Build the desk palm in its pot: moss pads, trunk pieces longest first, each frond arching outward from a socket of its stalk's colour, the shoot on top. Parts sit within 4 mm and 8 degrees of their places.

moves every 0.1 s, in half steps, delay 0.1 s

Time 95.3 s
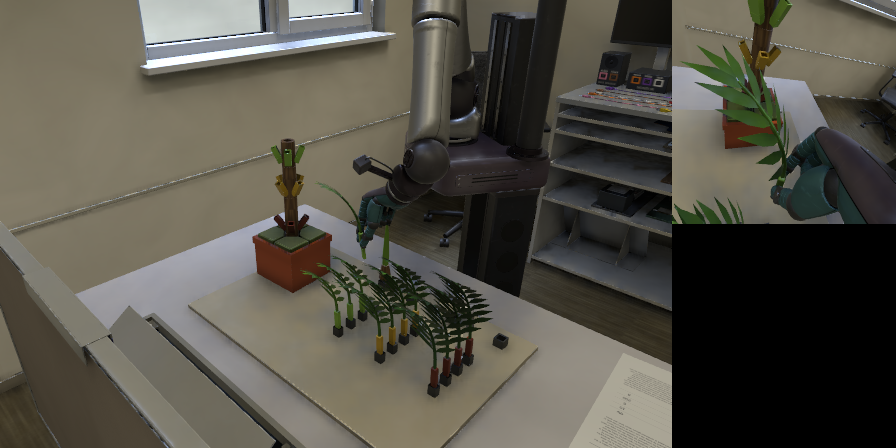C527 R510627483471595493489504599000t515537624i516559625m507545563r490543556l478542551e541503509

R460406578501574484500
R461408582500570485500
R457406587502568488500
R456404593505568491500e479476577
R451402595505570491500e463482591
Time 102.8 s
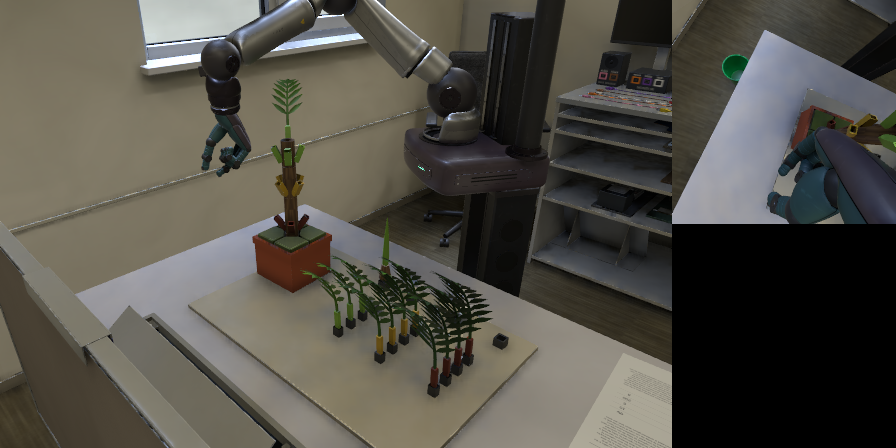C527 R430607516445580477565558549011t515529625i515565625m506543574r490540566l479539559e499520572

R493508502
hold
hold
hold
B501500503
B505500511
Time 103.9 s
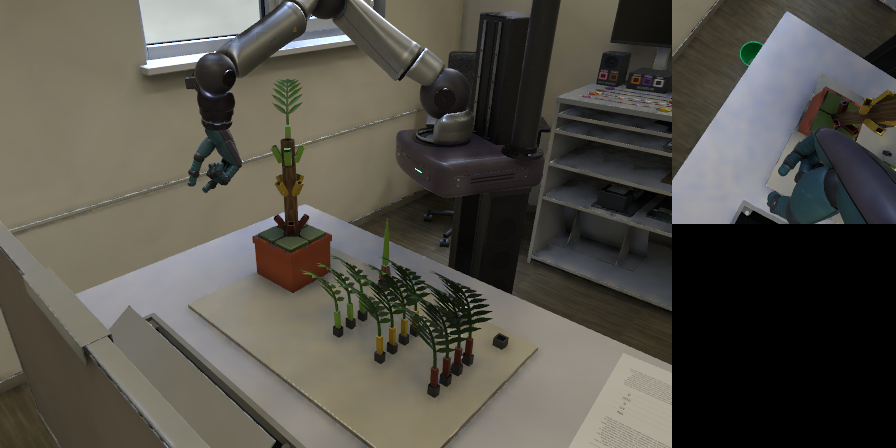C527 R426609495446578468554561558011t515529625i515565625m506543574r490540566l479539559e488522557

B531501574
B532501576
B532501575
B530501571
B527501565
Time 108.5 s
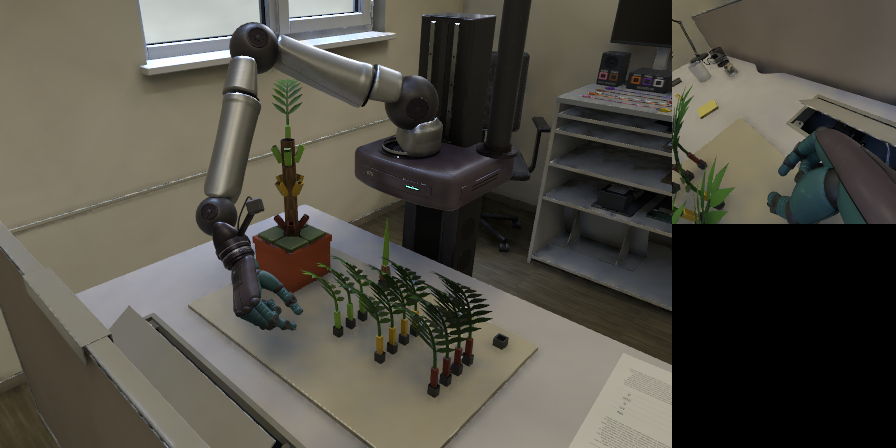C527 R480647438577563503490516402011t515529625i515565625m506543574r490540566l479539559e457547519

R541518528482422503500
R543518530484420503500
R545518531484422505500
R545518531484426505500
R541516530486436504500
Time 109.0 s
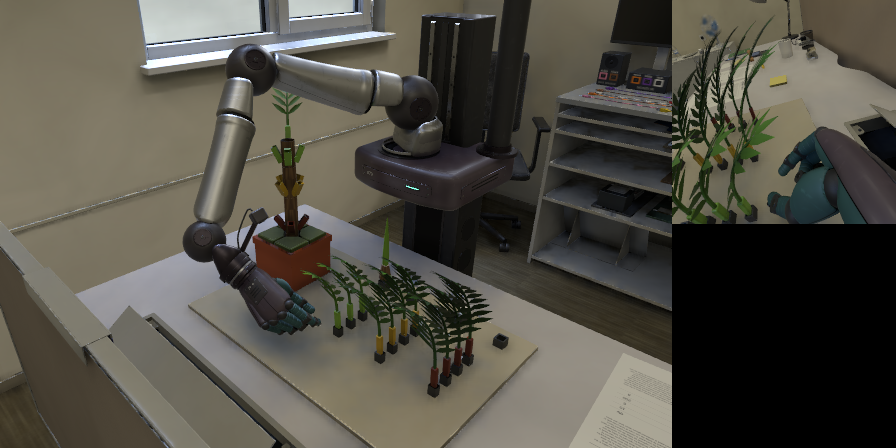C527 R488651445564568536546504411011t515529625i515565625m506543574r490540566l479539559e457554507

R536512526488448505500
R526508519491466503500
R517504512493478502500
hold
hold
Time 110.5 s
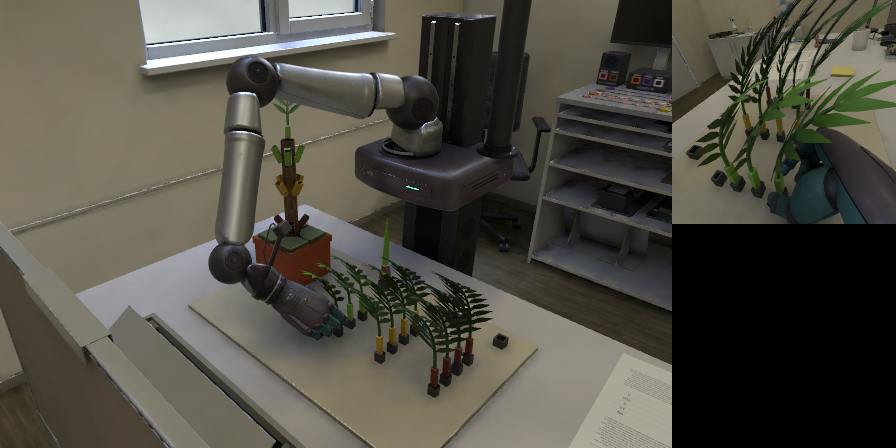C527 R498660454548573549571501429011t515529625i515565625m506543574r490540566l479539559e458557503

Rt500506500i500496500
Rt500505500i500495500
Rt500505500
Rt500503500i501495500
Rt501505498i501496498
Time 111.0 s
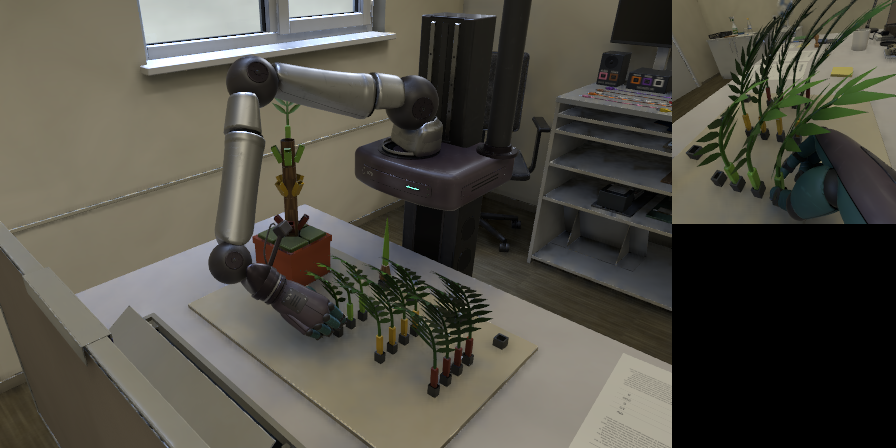C527 R498660454548573549571501429001t515536625i515560626m506543574r490540566l479539559e458557503

Rt501509497i501492497m500500498r500500498l500501498
Rt502513495i502489496m500500497r500500497l501500497
Rt501512495i502489496
Rt501512496i502488496m500500497r500500497l501500497
Rm500500497r500500497
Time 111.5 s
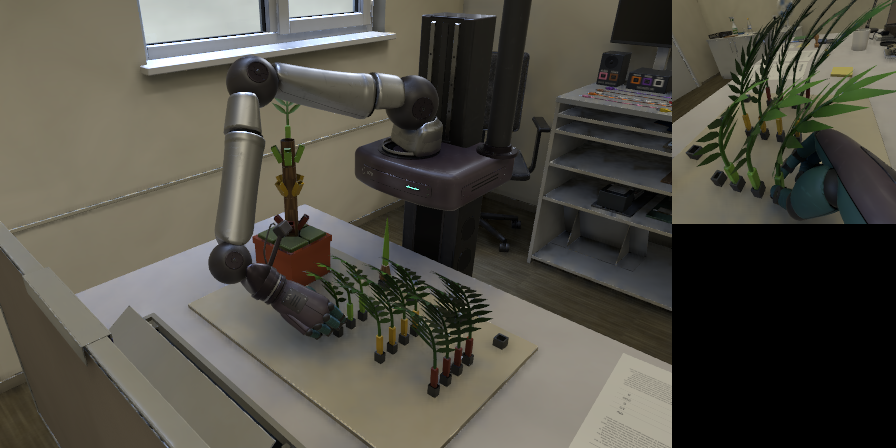C527 R498660454548573549571501429000t515537624i516559625m506543571r490540563l479539556e458557503

Rm500500497l500500498
Rm500500497r500500497l500500498
hold
R500490500501500498500m500500497r500501497l500501498
R499476497504500495500
R497462497506500494500m500500497
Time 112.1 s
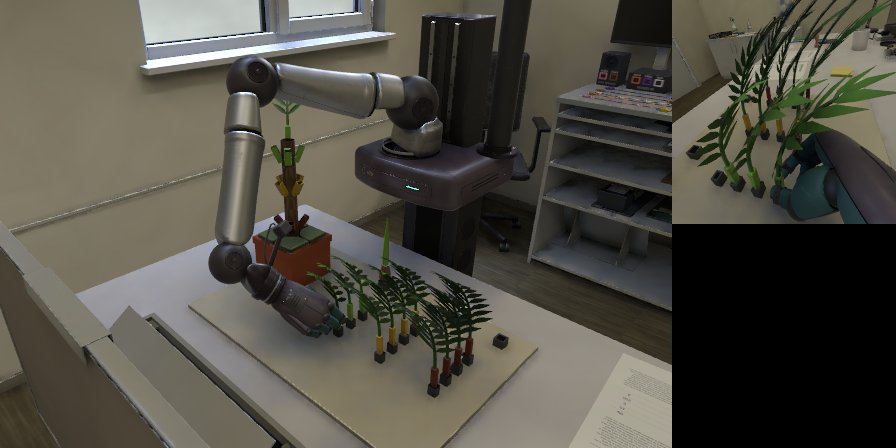C527 R498659454548572549571500429000t515537624i516559625m506544566r491541558l479540553e458556503

R497456497509500492500m500500497r499501499l500501499
R493462496506504496500
R485476493503510503500
R473490491498522512500m500501499r500501499l500501499
R458498487495536522500
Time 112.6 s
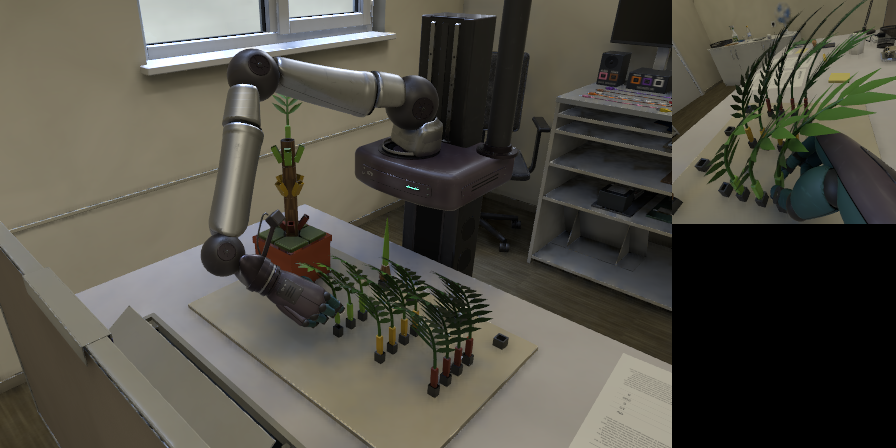C527 R496652453552569550568502427000t515537624i516559625m507544563r490542557l478541551e459552504

R444496484493550529500
R438490484489562534500
R435478488487568536500
R437462493483570534500
R445440501478568531500
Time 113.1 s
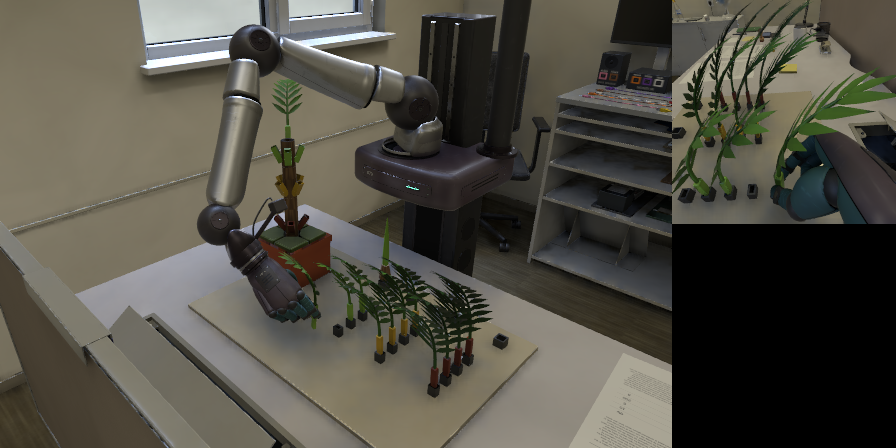C527 R484650449550583524534507406000t515537624i516559625m507545562r490542556l478542551e460539519

R454416513475566526500
R464392526471562520500
R471372539469556513500
R479362552469548505500
R482356562470538497500
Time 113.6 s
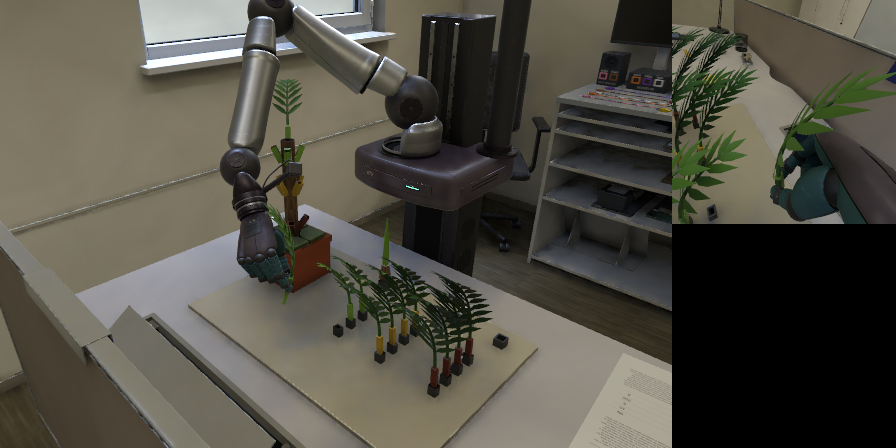C527 R474630451539591486488490401000t515537624i516559625m507545562r490542556l478542551e469525552

R486358571472530489500
R485362579474522481500
R483368587478514476500e610456590
R480374596481506469500e604456563
R475384605484496464500
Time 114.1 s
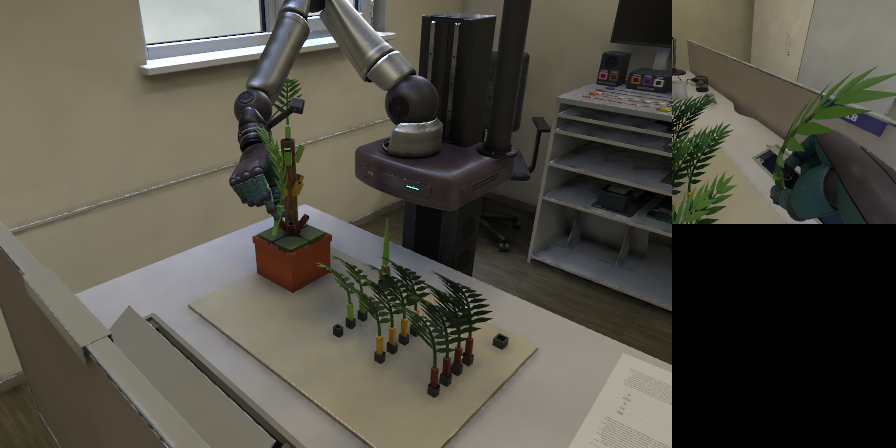C527 R471604464541584464468476408000t515537624i516559625m507545562r490542556l478542551e487518573

R469396616488490458500
R464410625495482456500
R458428631502474454500
R455448633508464454500
R454468630512456456500
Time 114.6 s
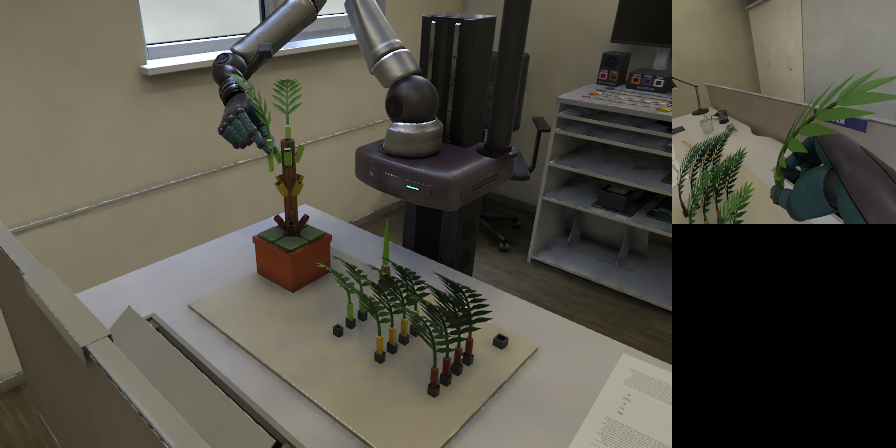C527 R464581491567565463468480407000t515537624i516559625m507545562r490542556l478542551e498514580

R459488615517452461500
R468504593517452468500
R480512563516456478500
R492514537511464487500
R498512518506474494500
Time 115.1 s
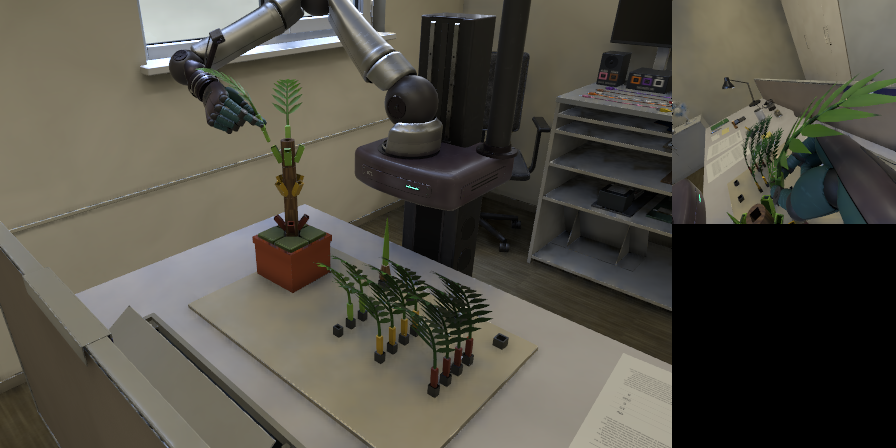C527 R458578512587549493495494400000t515537624i516559625m507545562r490542556l478542551e484523577

hold
hold
hold
hold
hold
hold
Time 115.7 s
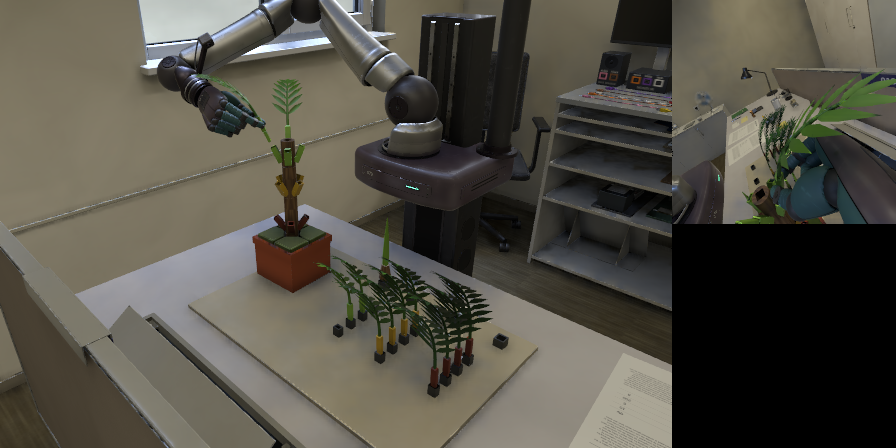C527 R457580514588547502504496400000t515537624i516559625m507545562r490542556l478542551e482525576

R504500499
R505498497
hold
R504498499
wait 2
R504502501
R506506502502502501500
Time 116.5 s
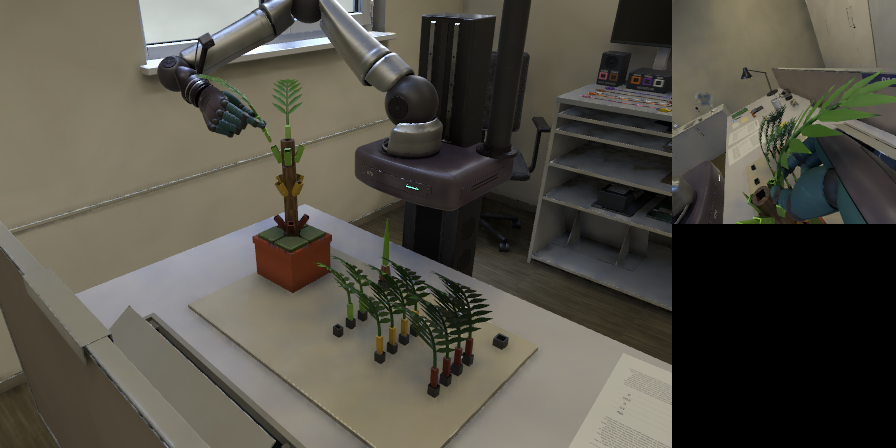C527 R458580514588547502504496400000t515537624i516559625m507545562r490542556l478542551e482525576

R506510502503504499500
R508510502
R508510502501504498500
R508512501
R508512501
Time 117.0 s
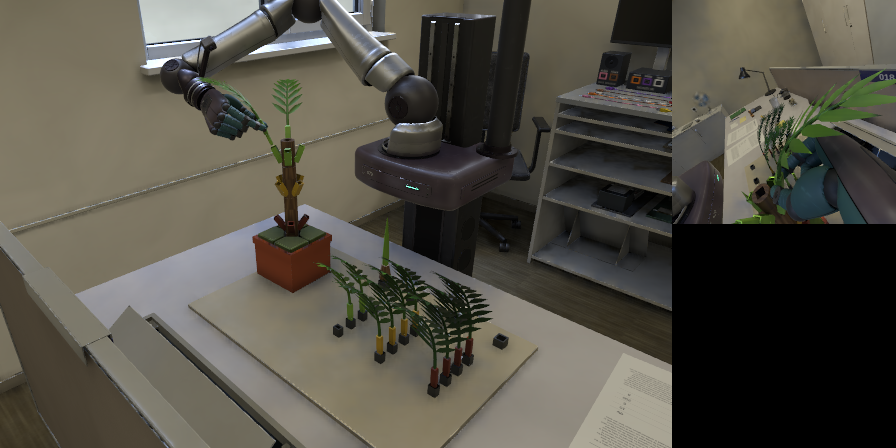C527 R459582514589547500502497400000t515537624i516559625m507545562r490542556l478542551e483525577

R508512501
R508510501
R508510501
R509512499
R509512499
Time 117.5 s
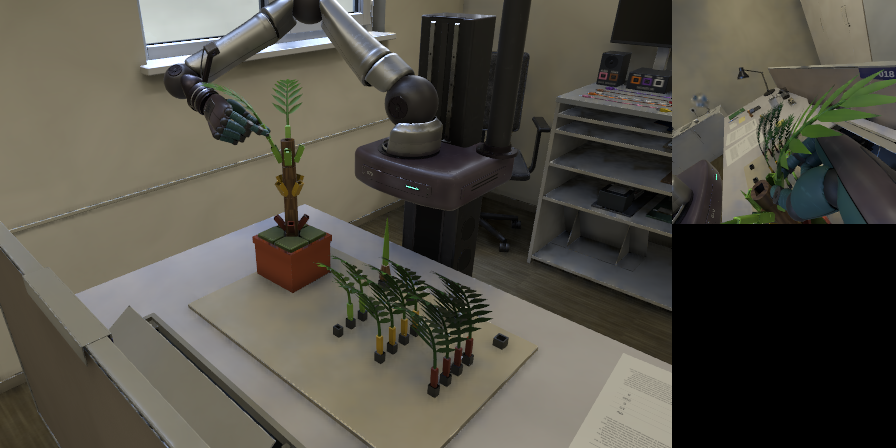C527 R460584514589546500501497400000t515537624i516559625m507545562r490542556l478542551e483526577

R509512499
R506510500
R506510500
R508510501t503512496r500501499
R508510501
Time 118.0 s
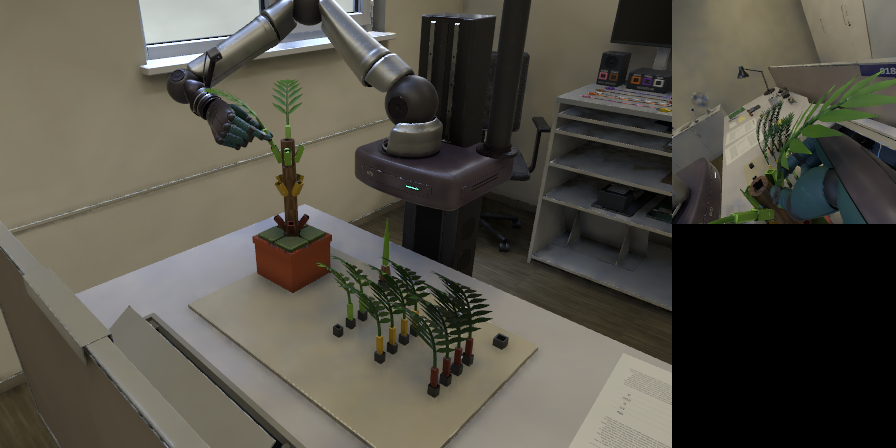C527 R461587514589546500501497400000t515537624i516559625m507545562r490542556l478542551e482526578

R506506500
hold
hold
hold
Rt501506498i501494498
Rt499500500i500499500
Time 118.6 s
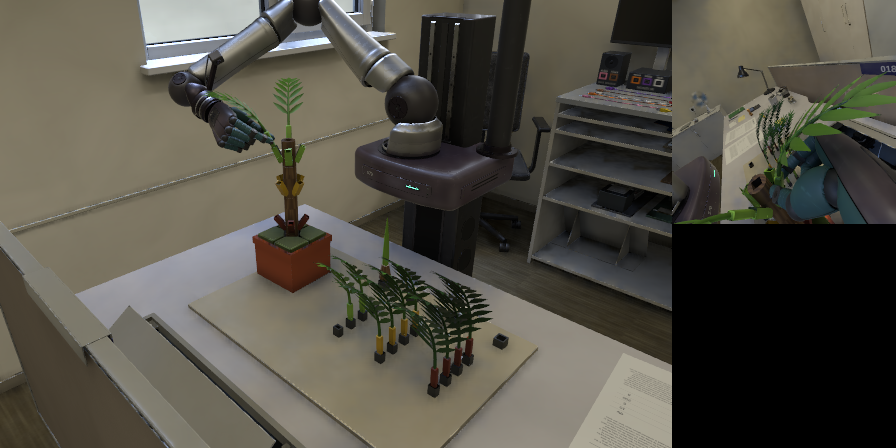C527 R462588514589546500501497400000t516537624i516559625m507545562r490543556l478542551e482527578

Rt500498500i500502500
Rt500496500i499504500
Rt500493500i499506500m500500502r500499502l500499501
Ri499506500m500499507r500496503l501498505
Rt499496500i500502500m500499505r500499505l500499504
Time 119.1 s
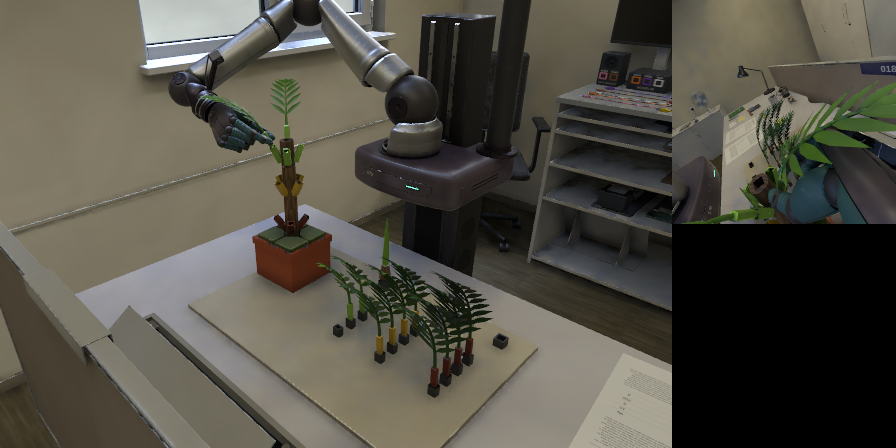C527 R462588514589546500501497400010t516530625i515565625m507544565r490542557l478541552e482527578

Rm500498505r500499504l501498504
R492500499m500500505r500500506l500499504
R473500500r500499505l501499504
R454502498m499501504r500500504l500501503
R442500496l500500502
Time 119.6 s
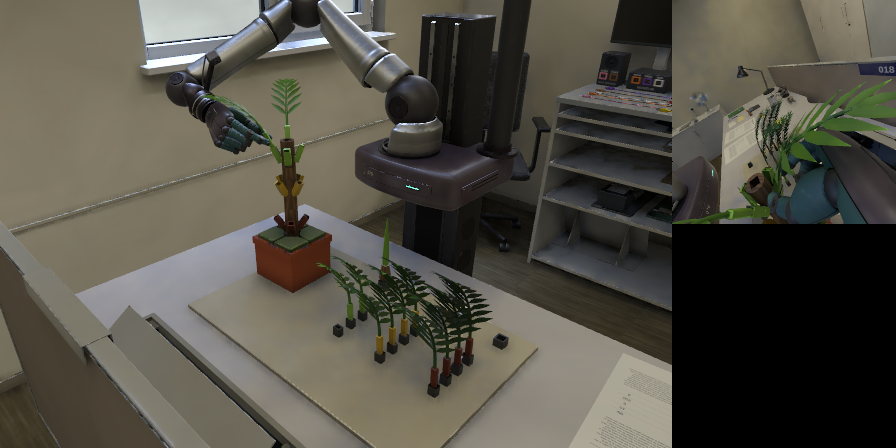C527 R458588514589547500501497400011t515529624i515565625m507543572r490540565l479539559e480529577

R436498484500504500500m500500502l500500501
R436490463497506501500m500500501r500500501
R442482431497510503500
R452472401494512504500
R468466378491514510500
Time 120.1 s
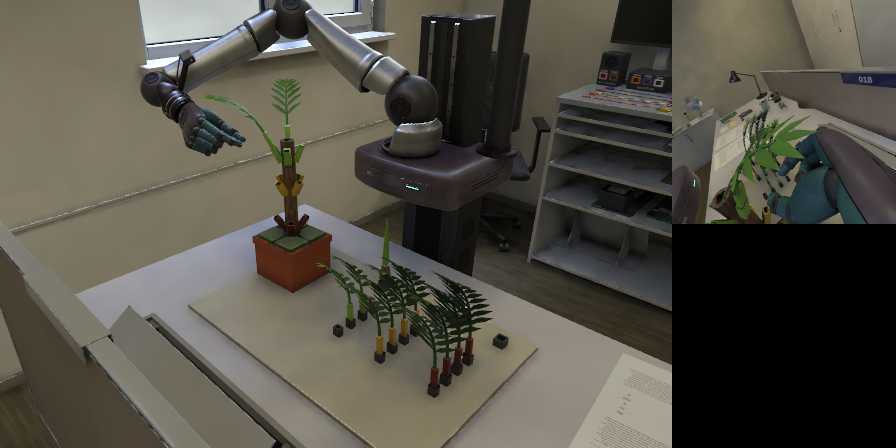C527 R444586504588547495496496400011t515529624i515565625m506543574r490540566l478539559e472534570

R484462365488516517500
R506462363486514525500e501474471
R528464368483512532500
R544470376483508539500
R558478384482506543500
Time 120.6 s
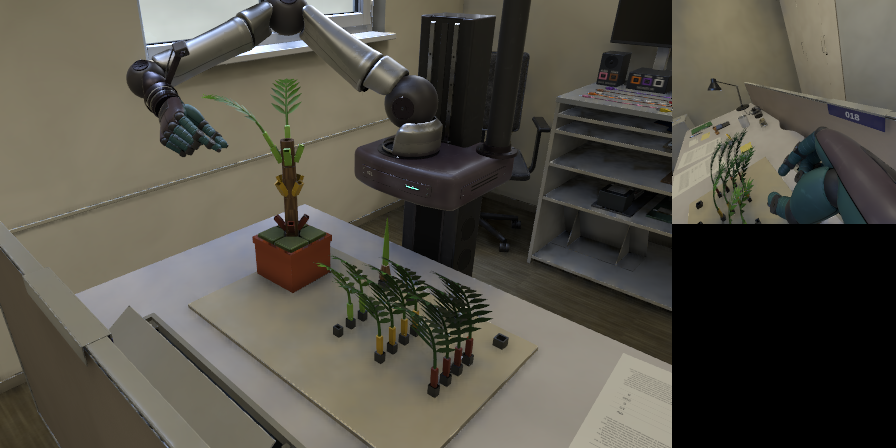C527 R444580476577561482490484402011t515529624i515565625m506543574r490540566l478539560e472528563

R567490389483504545500
R576504394485500546500
R580524393488498543500
R588546390491494541500
R587568391495492534500
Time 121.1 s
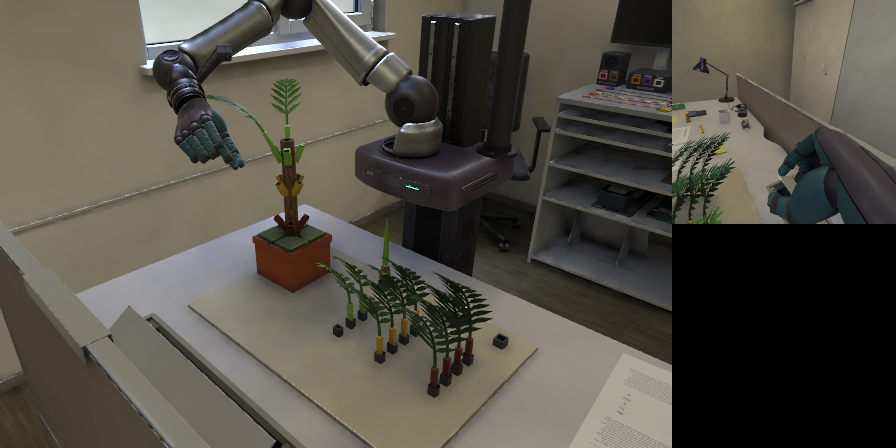C527 R458582452556579476497472404011t515529624i515565625m506543574r490540566l478539560e475521559

R586588395499488529500
R581604404504484520500
R577616411508482513500
R573624423513478506500
R573630431516474503500
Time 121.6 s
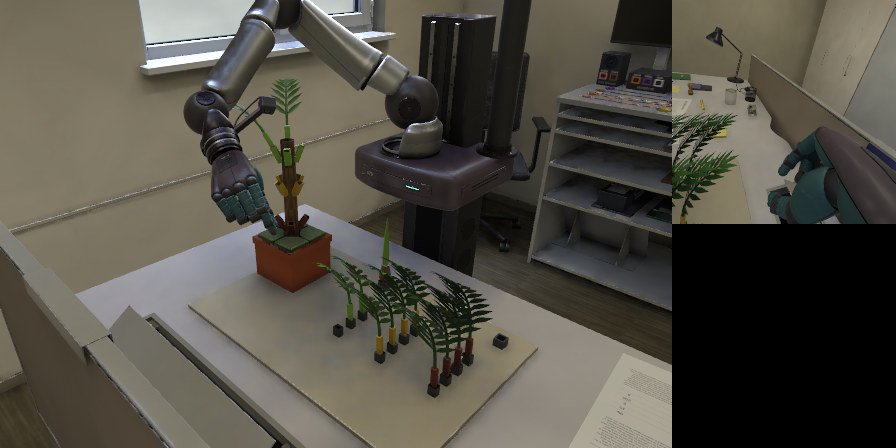C527 R475605432547587484513476404011t515529624i515565625m506543574r490540566l478539560e466527541

R571630443521468498500
R572624454525464495500
R569616468528460492500
R571610481528456490500
R573604494529454488500
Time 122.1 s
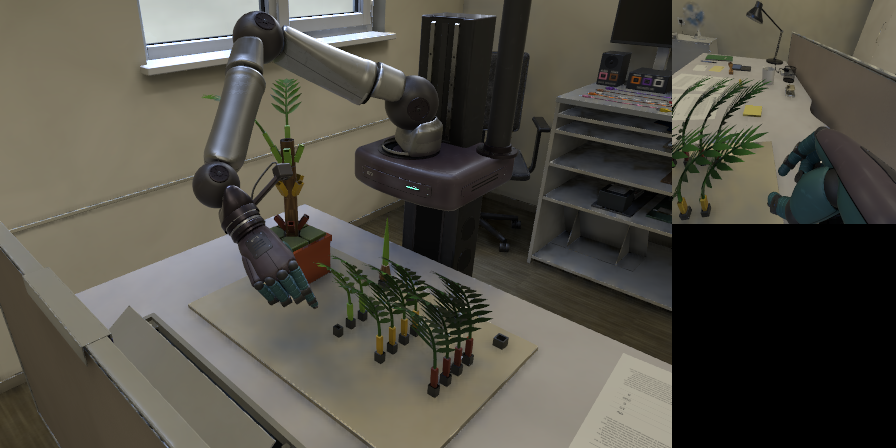C527 R490631423551585513538492408011t515529624i515565625m506543574r490540566l478539560e460541513

R578596506527454488500
R581588517523454486500
R581580528519456487500
R574566532514462488500
R562550530507472490500
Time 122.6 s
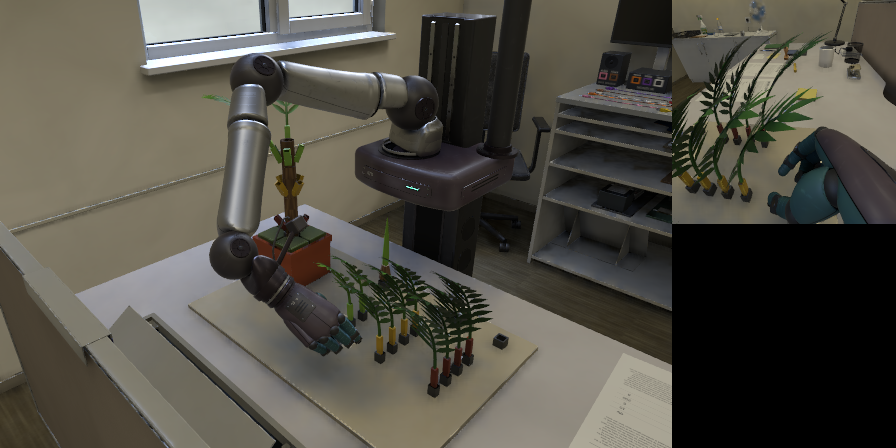C527 R506649428549576543565501424011t515529624i515565625m506543574r490540566l478539560e462557493

R545532523504482493500
R530520518502490494500
R517510512
R508504507
hold
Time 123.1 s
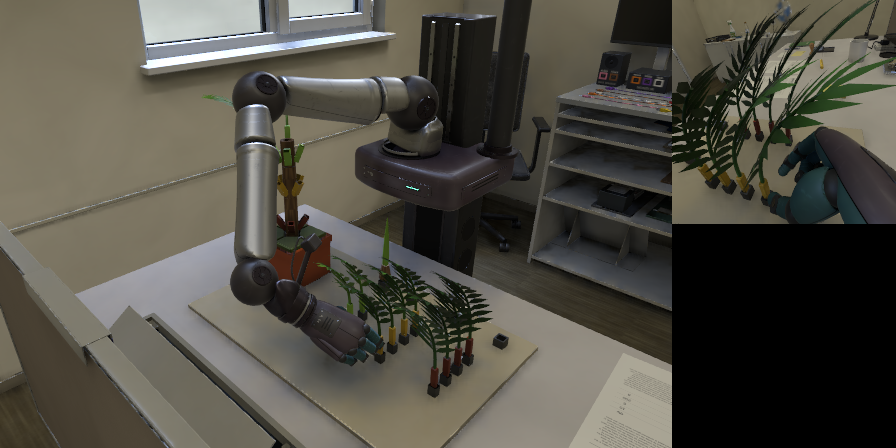C527 R512654431548573549572500430011t515529624i515565625m506543574r490540566l478539560e463561490

hold
hold
hold
hold
R497498503
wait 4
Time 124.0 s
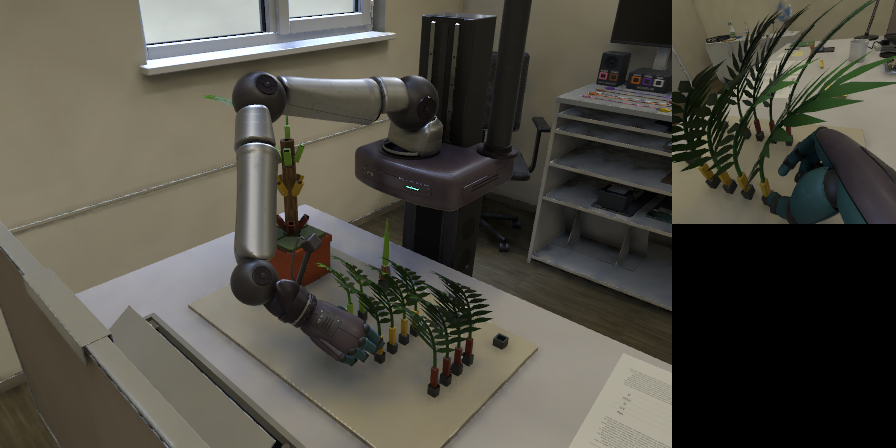C527 R512654431548573549571500430011t515529624i515565625m506543574r490540566l478539560e463562490

R511508512
R520520521
R527530528
R525530527
R517520518
hold
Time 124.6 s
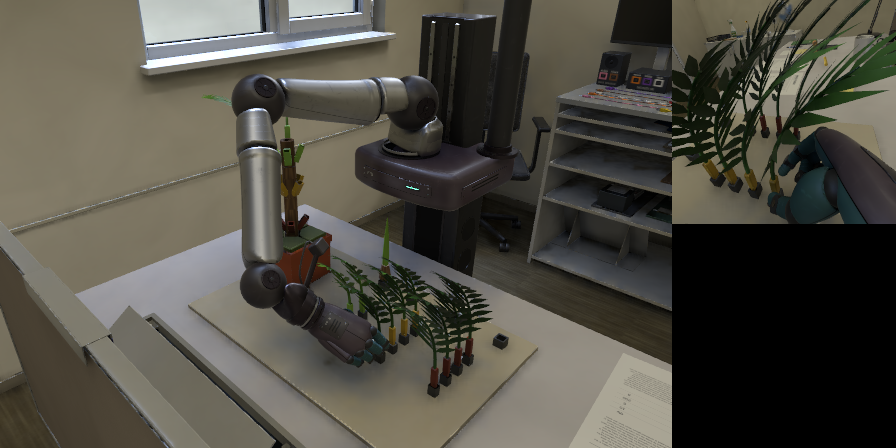C527 R516658435548573549572500430011t515529624i515565625m506543574r490540566l478539560e462563491

R503502503
Rt500505500i500496500
hold
Rt500505500i500495500
Rt500505500i500495500
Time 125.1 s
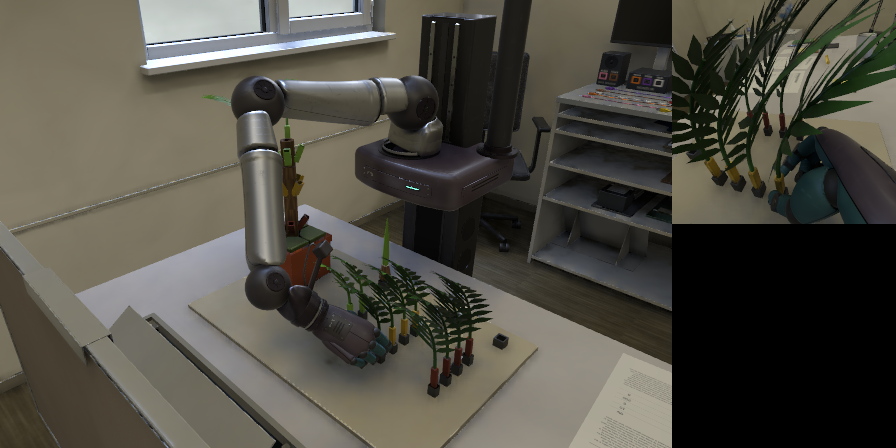C527 R517660436548573549571500430005t515533624i516562625m506543574r490540566l478539560e462564491

Rt500504500i501495500
Rt500505500i501495500
Rt500503499i501496499
Rt501508497i501492497m500500498r500500498l501500498
Rt501512495i502488495m500500497r500500497
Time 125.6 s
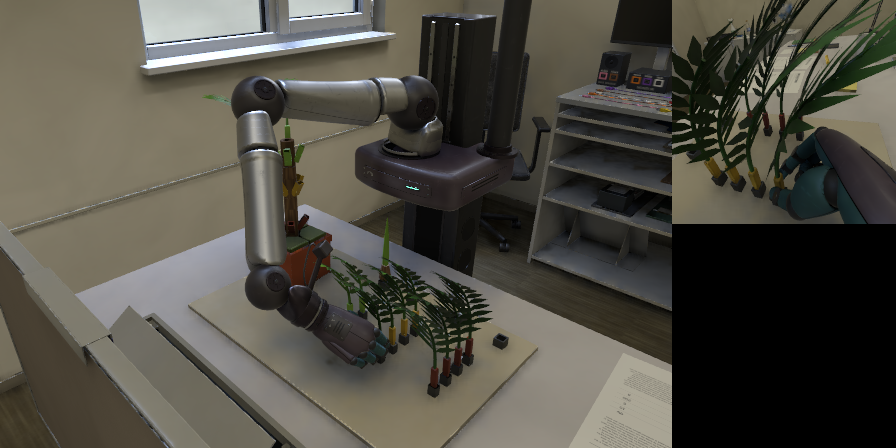C527 R517660436548573549571500430001t515535625i516559626m506543574r490540566l478539560e462564491

Rm500500497l501500497
Rt501513496i502488496m500500497r500500497
Rm500500497r500500497l501500497
Rm500500497
Rm500500497r500500497l500500498
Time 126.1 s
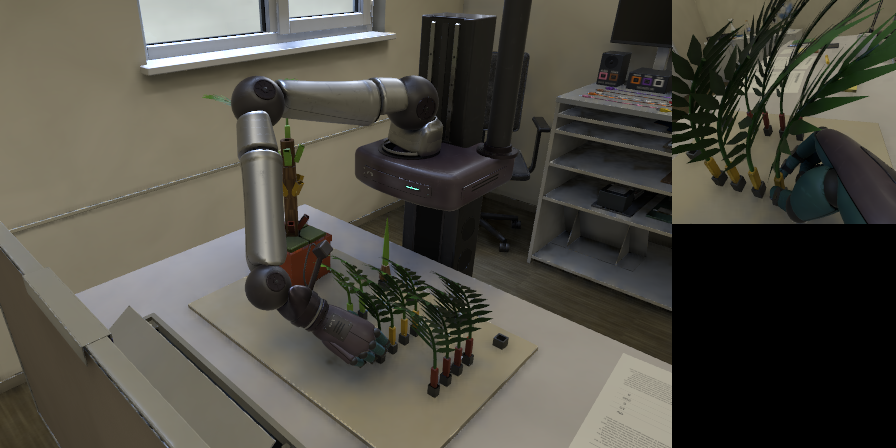C527 R517660436548573549571500430000t516536624i517558625m506544570r490540562l479539556e462564491

Rm500500497l500500498
Rm500500497r500500497l500500498
hold
R499490502502498501500m500500497r499501498l500501499
R498476499503498497500
R497462497506500494500
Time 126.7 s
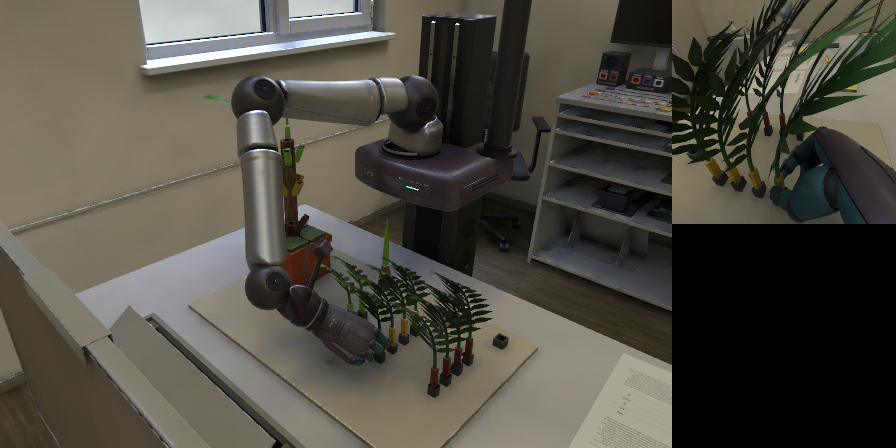C527 R517658436548572550572500431000t515536624i517558626m506544564r490541557l479540552e462563491

R497454497509500492500m500501499r500501499l500501499
R488458498510502495500
R477470501511504497500
R456476505516510501500t502512496r500501499l500501499
R432476510523514505500
